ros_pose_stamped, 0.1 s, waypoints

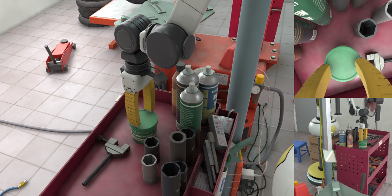R 507 192 752, 0 0 -100, -42 91 0, 54. Camera -25 482 1295, 68 -39 -62, -54 -84 -6
pose: {position: {x: 0.5073, y: 0.1923, z: 0.7517}, orientation: {x: 0.213, y: -0.977, z: 0.000, w: 0.001}}
gripper: {position: 0.0544}

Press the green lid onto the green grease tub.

pose: {position: {x: 0.5073, y: 0.1921, z: 0.7297}, orientation: {x: 0.212, y: -0.977, z: 0.000, w: 0.001}}
gripper: {position: 0.0530}
